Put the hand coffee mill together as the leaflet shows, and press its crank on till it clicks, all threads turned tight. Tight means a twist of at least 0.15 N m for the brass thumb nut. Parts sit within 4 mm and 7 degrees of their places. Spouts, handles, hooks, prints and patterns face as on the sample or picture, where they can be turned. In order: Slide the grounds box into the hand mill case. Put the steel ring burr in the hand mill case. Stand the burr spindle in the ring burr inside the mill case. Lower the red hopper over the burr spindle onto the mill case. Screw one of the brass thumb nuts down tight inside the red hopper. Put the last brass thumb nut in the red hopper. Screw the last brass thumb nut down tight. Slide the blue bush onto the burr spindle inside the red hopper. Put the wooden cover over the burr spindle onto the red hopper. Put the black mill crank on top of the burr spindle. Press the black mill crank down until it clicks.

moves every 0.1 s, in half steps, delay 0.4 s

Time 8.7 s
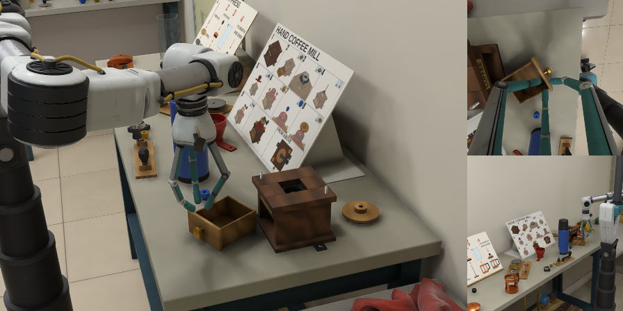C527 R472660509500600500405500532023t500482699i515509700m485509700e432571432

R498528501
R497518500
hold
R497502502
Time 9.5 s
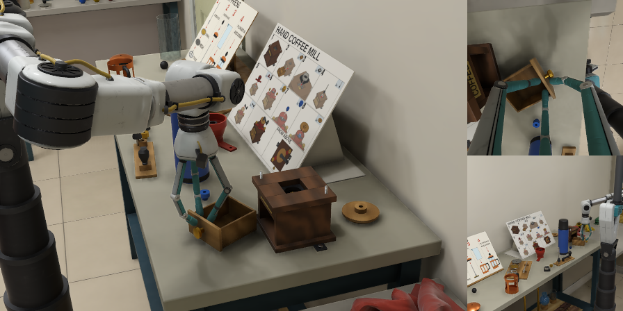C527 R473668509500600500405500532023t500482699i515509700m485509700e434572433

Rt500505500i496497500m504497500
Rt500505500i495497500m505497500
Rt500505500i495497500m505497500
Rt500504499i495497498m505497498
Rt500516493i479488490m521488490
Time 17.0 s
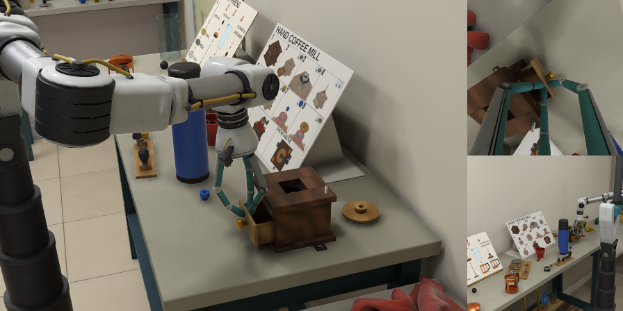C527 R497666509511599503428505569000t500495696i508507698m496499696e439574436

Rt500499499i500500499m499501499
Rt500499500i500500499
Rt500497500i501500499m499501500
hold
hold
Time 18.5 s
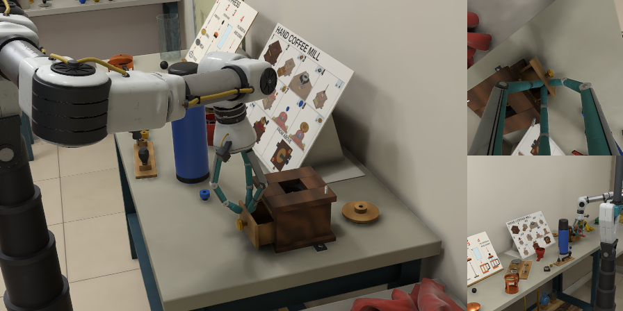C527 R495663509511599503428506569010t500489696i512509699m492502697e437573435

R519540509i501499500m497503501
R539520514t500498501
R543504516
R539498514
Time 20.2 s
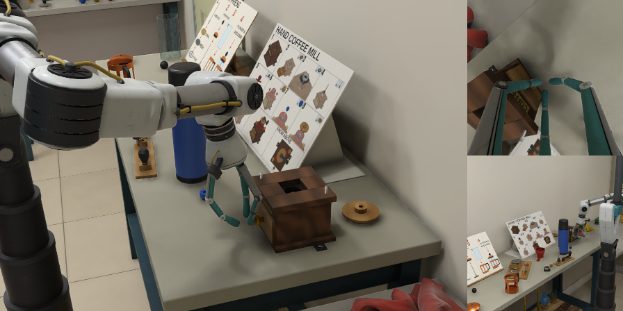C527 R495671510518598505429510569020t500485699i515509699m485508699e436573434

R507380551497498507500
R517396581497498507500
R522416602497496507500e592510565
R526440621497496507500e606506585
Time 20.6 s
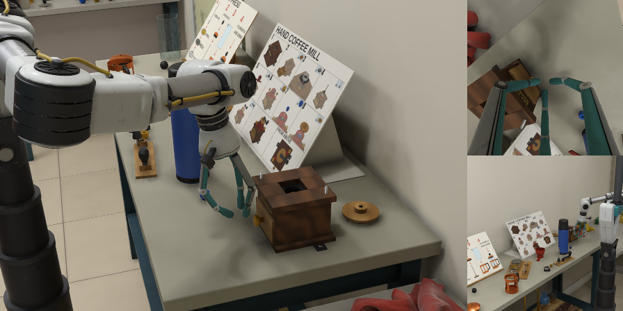C527 R491661510518598505429509569022t500482700i515509699m485508699e433571433

R527460630496496508500e610504601
R527472635496496508500e606506609
R528480637
R528480637496496505500
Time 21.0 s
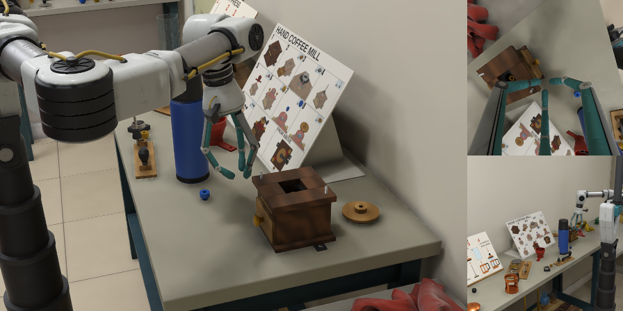C527 R494645522514599504427507568021t500483700i515509699m485508699e447573442

R526482631496496505500
R521484610
R515488585500498503500
R507490549
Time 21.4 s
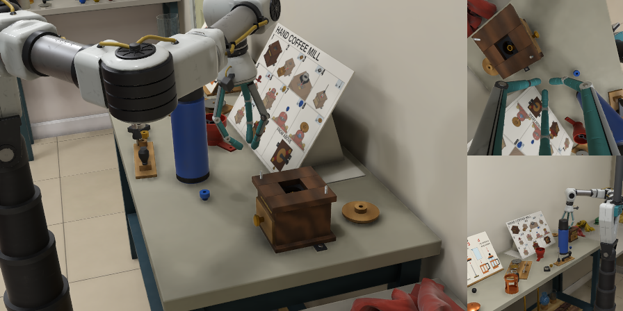C527 R498641541510599503426506567021t500483700i515509699m485508699e460573456

hold
hold
hold
R498498501500500500500
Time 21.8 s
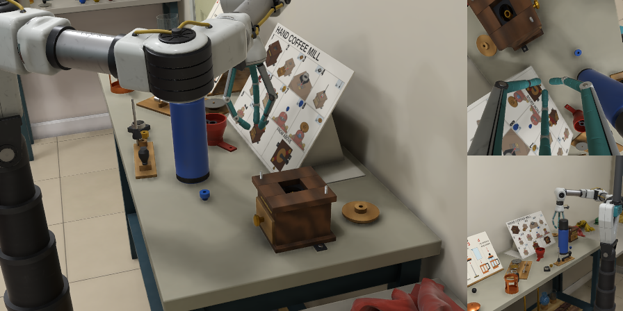C527 R503639561507600501424505565021t500483700i515509699m485508699e472574476

hold
hold
hold
Re497492492
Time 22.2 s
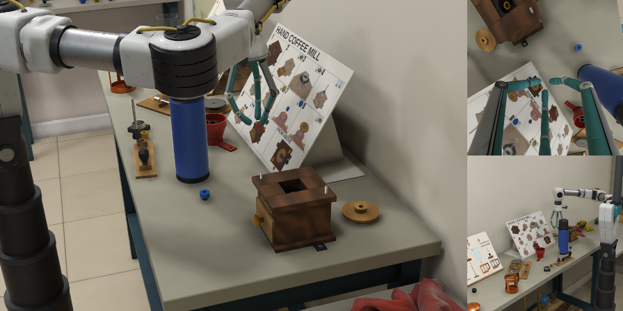C527 R503638562507600501424504565021t500483700i515509699m485508699e473574477

Re498472494
hold
R496498501
hold
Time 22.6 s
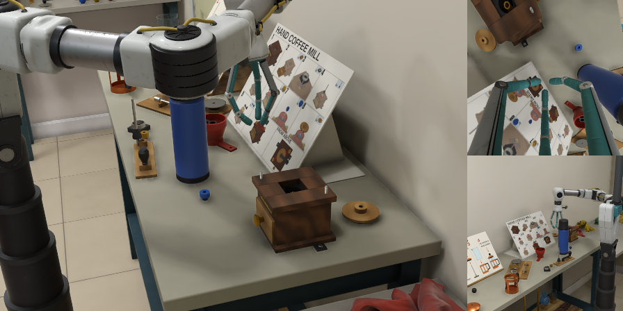C527 R503638562507600501424504565021t500483700i515509699m485508699e473574477

hold
hold
hold
hold
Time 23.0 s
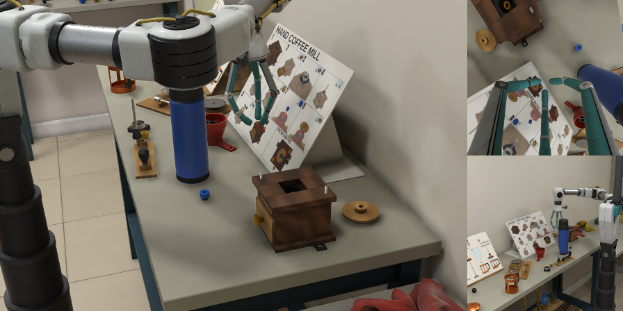C527 R503638563507600501424504565021t500483700i515509699m485508699e473570477

hold
Re491386501
Re483316517
hold
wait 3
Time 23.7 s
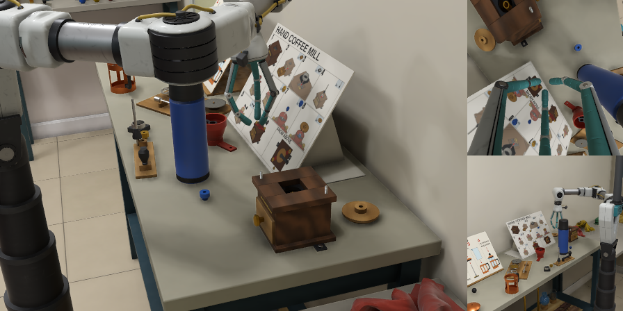C527 R503638564507600501423504564021t500483700i515508699m485508699e473561478

hold
R498498518500496500500t500498500i502501500m499501500
R495498542500494500500t500493500i506504500m494504500
R493498581498488501500t500488500i511506500m489507500
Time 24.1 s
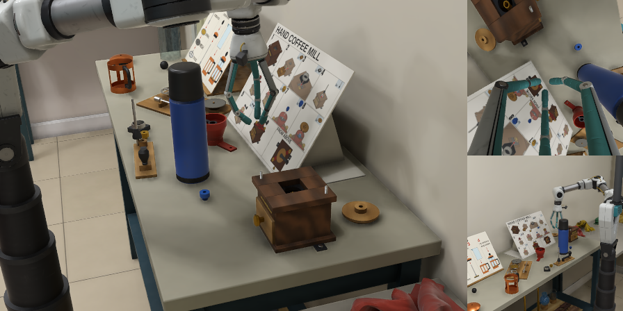C527 R503638563507600501424504565021t500483700i515508699m485508699e471547479

R490498612498482501500t500487500i512507500m488507500
R487498634498478501500
R481500643498476501500e526498628
R472504644498474501500e520500633
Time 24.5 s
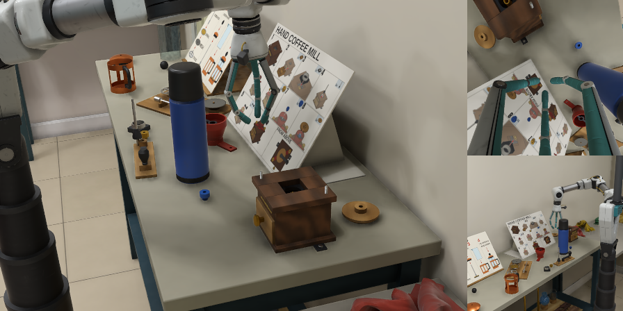C527 R503638568507600501422504563036t500475700i521512699m479512699e472546484

R461506642498474501500
R449510636498472501500
R435514631500470500500
R421518621500470500500
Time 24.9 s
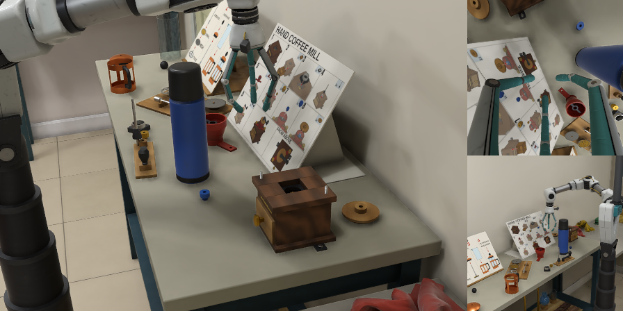C527 R501639589505600501415504553054t500467700i529517700m471516699e477545505

R410522612501468502500
R398526601500468503500
R388530591500468503500
R380532577498470501500
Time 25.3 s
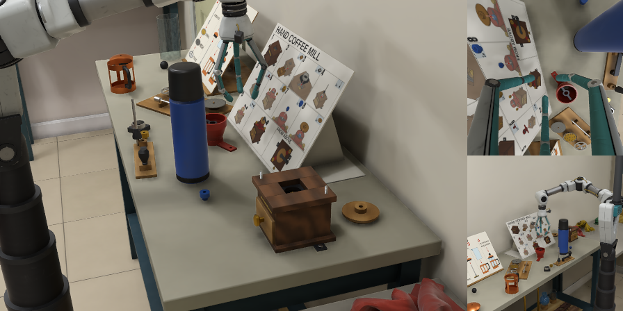C527 R494641609504600500408504540054t500467700i529517700m471516699e478546521

R373534567500470500500e481512574
R368536556501472502500e479510571
R365536548500472503500
R365536544500472503500
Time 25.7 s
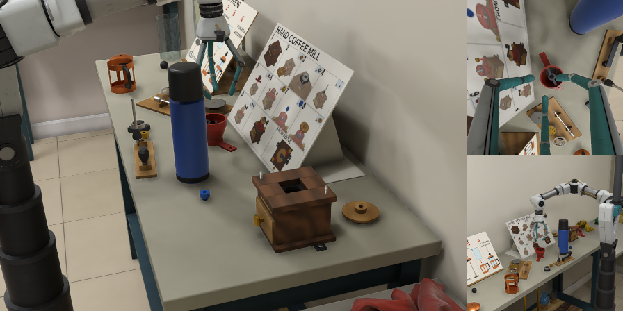C527 R478645625503600500403503523054t500467700i529517700m471516699e476549537

R363538542500472503500
R362538543500472503500
R363538542500472503500
R366540543500472503500
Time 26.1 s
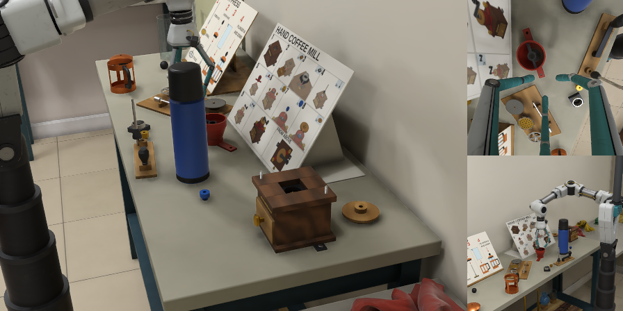C527 R457651634502600500400502507054t500467700i529517700m471516699e473551550

R376542538500474503500
R403548529501480502500
R439548518501488502500
R471536508500494500500
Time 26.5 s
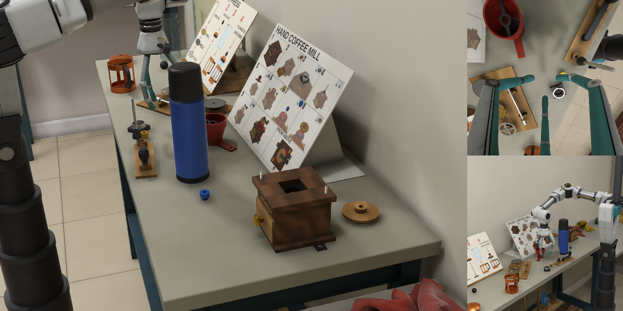C527 R435658641501600500400501492054t500467700i529517700m471516699e467554562

hold
hold
hold
hold
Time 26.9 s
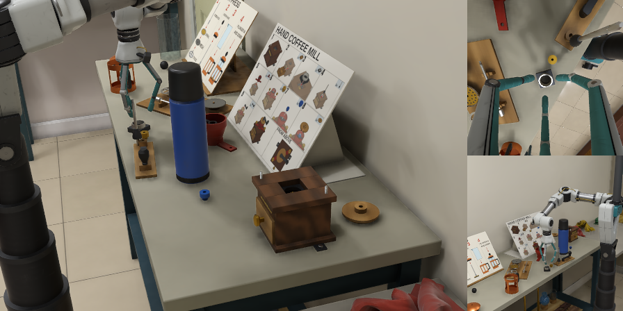C527 R420666646500600500402500481054t500467700i529517700m471516699e461560574

hold
hold
R499500498
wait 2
R498510501
R500524503502502499500
R500536503
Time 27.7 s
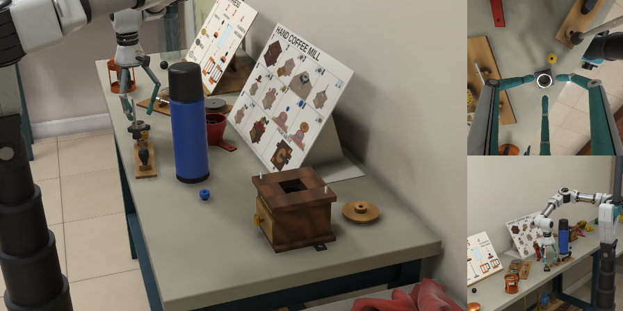C527 R420667646500600500402500480054t500467700i529517700m471516699e461561574

R500538503
R498532501
R497522502
R497514502
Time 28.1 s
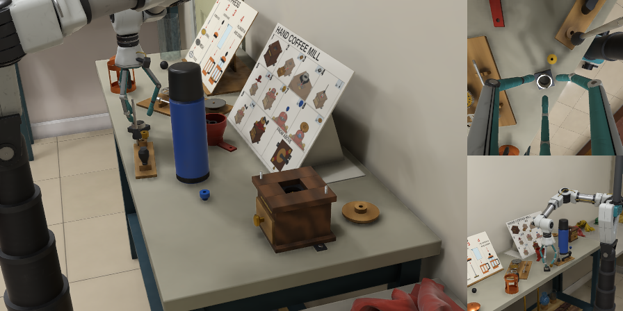C527 R420669646500600500402500481054t500467700i529517700m471516699e460562574

hold
hold
hold
R497498500
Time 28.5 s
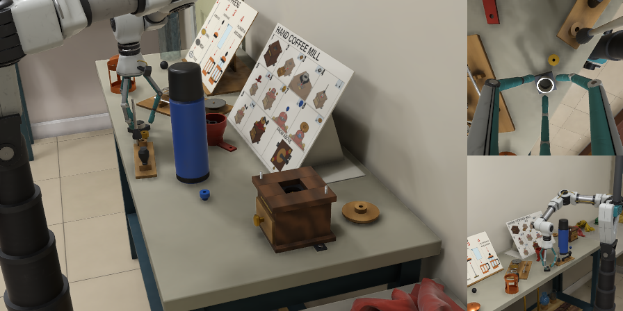C527 R420674646500600500402500481054t500467700i529517700m471516699e460565575

hold
Rt500506500i495497500m505498500
Rt500511500i490494500m509495500
Rt500504499i495497499m504497499
Rt500509497i489493497m511493497
Rt500514495i483490494m518490494
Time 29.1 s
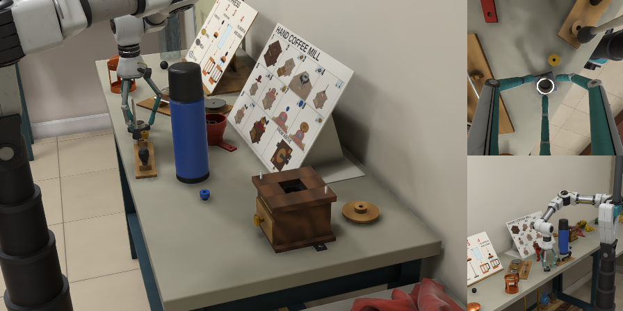C527 R420675646500600500402500481051t500469700i528516700m472516699e460565575

Rt500516495i480489493m521488493
R498488501t500515496
R498470501m519488494
R505440497
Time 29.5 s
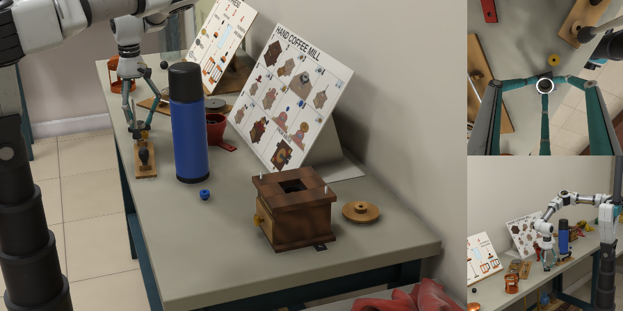C527 R420675646500600500402500481036t500476698i521512699m478512698e460565575

R516410489500502500500
R539396475500506500500
R566402458500510500500
R591424446498512501500
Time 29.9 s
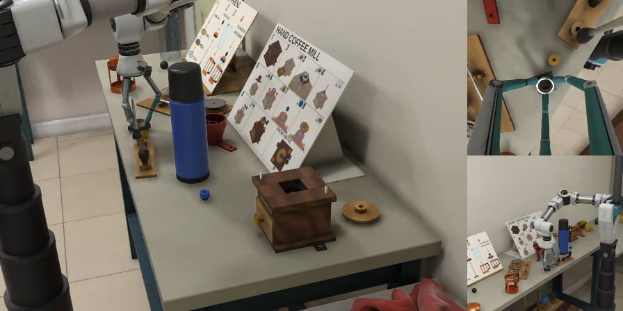C527 R421673646500600500402500481034t500477698i520512698m479513699e460565575

R609450436498514501500
R617470430498516501500e546480399
R620480428500516500500
R622484427500516500500
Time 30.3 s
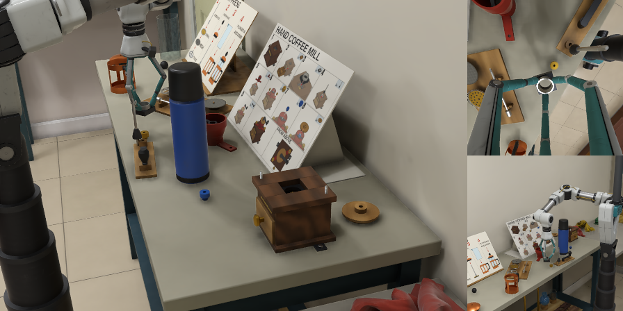C527 R430657641500600501401501485034t500477698i520512698m479513699e466554564

R621484425500516500500m519487493
R622484427499516498500
R620484428499518498500
R619486426499518498500
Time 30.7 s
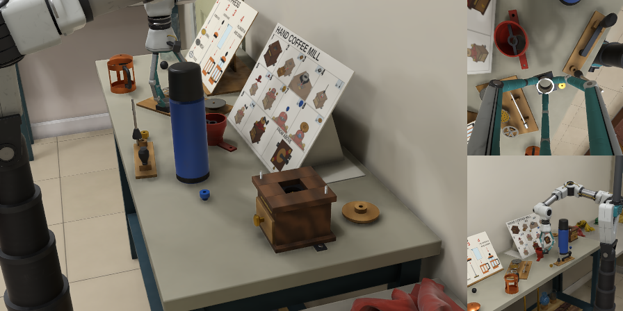C527 R447653631500600501400500493034t500477698i520512698m479513699e472552552

R617486423499518498500
R614484415499516498500
R608484410499516498500e507500409
R603484403499516498500e503498407
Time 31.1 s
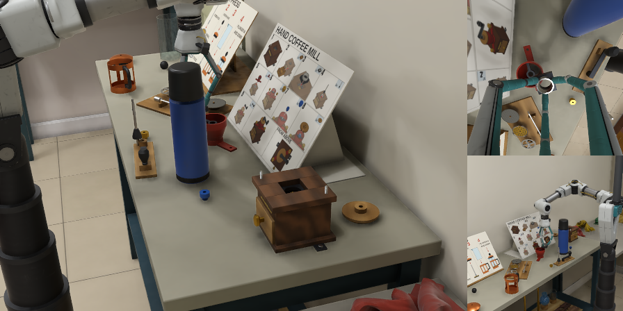C527 R467651619500600501400500502034t500477698i520512698m479512699e477551536

R596484396500518500500e499498405
R588484389498518501500
R579484383498518501500
R571482379499518498500
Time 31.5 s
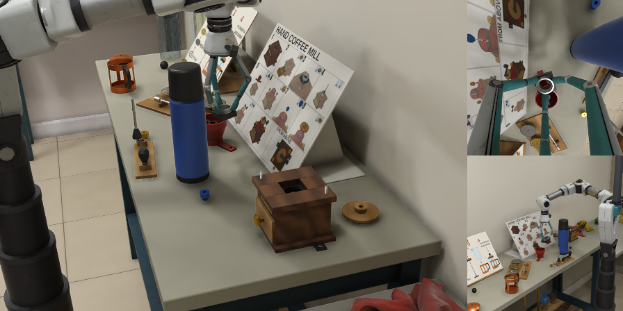C527 R488648603500600500401500513034t500477698i520512698m479512699e479551517

R564482375499518498500
R554482372499518498500
R545484366499518498500
R537484364500518500500e466504396
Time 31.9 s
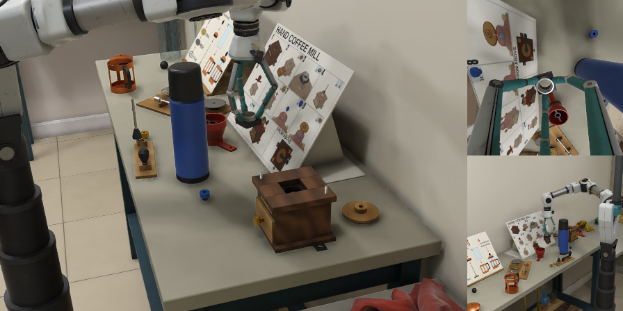C527 R501647587499600500402499521034t500477698i520512698m479512699e478551505

R530484362500518500500t500513497i481490494m520487493
R526484360498516501500
R523484359497516500500
R522484360497516500500
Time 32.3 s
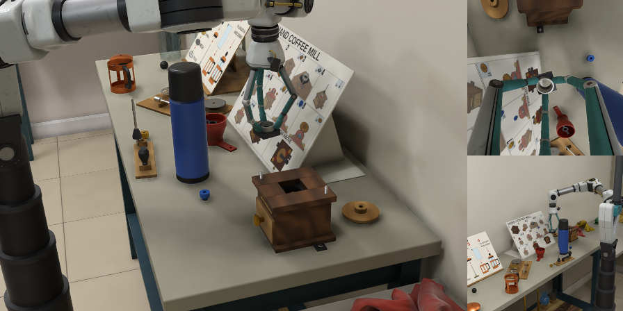C527 R511644563500600500405500533034t500477698i520512698m479512699e473552484

R522484360499516498500
R520488361500516500500e446518416
R521494366500516500500
R517508388498514501500
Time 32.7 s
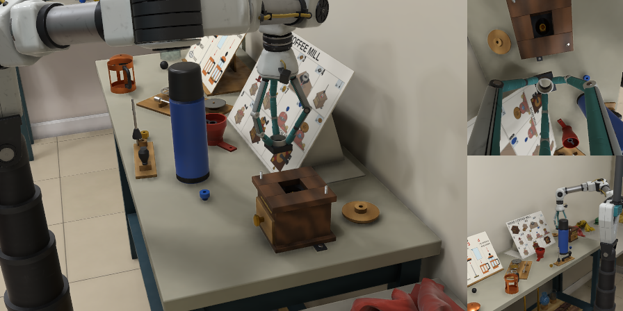C527 R516642540500600500409500541034t500477698i519511698m479512699e466554467

R510526427
R502532464
R498524490
R497510500
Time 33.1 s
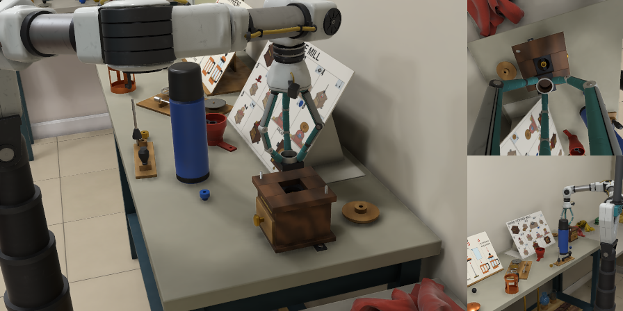C527 R519641520500600500412500548034t500477698i519512698m479512699e459556457

hold
Ri482490494
Rm521489493
hold
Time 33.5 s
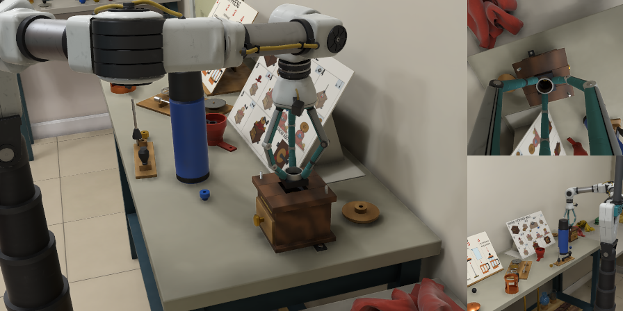C527 R520646513500600500414500551034t500477698i519512698m479512699e456559452

hold
hold
R495494503
hold
hold
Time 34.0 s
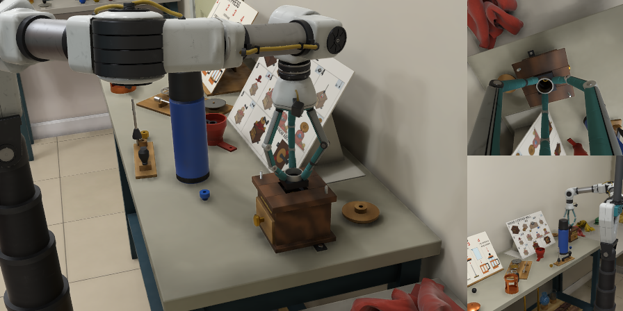C527 R520646513500600500414500551034t500477698i520511699m479512699e456559453

hold
hold
Rm521487492
hold
hold
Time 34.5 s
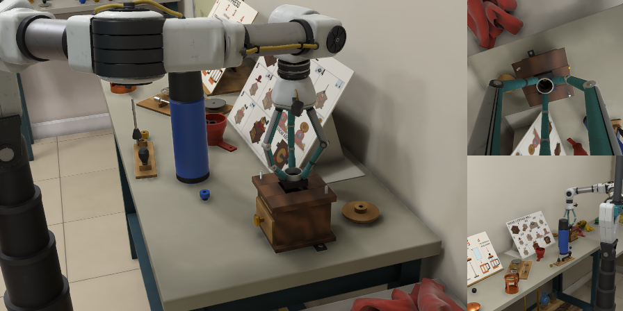C527 R520646513500600500414500551034t500477698i520511699m479512699e456559453

R496502501502500499500
R493508500502498499500
R493512500
R494514499500498497500
R497514502
R497516502
R496518501500500500500
R497520500t500515496i483492495m521489492
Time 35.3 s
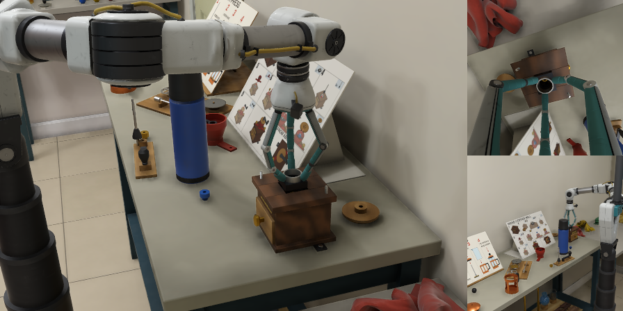C527 R519648513500600500413500550034t500477698i520511699m479512699e456560452

R497520500
R497518500i485494498
hold
hold
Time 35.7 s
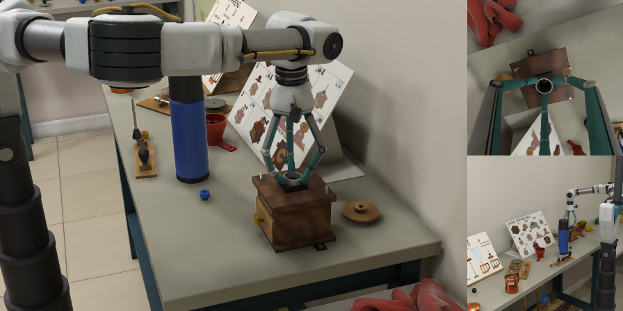C527 R519649514501600500413501550034t500475699i519510697m479511698e456560452

Rt500513497i482490494m520486492
hold
Rt500507499i491495498m511493497
Rt500501500i500501500m501501500
